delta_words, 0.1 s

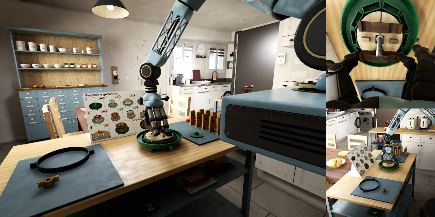R -59 255 819, 1 100 -1, 48 -1 -88, 102, tips 0 -66 176, 30 94 176, 0 60 178, -30 103 173. Camera 360, 0 19 98, 100 2 0

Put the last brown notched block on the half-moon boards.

R left 1 down 8 away 1 tipaway 0 close 15t500538496i500500500m500445487r500505497
